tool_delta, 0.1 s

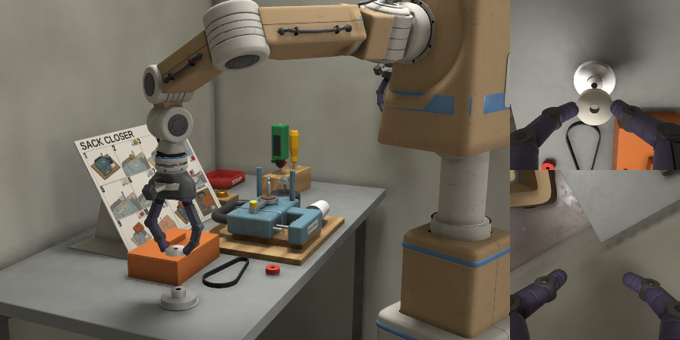R 422 262 1942, -2 100 5, -56 -5 83, 58, tips 0 -38 146, 0 37 147. L -153 412 1132, 1 100 0, -92 1 38, 32, tips 0 24 146, 0 -24 146. Base. Camera 512, 0 23 97, 100 0 0

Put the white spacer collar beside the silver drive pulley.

R500500500500500500501t500500500i500501500 L499501544499500503485t500489497i500515495 B500500500
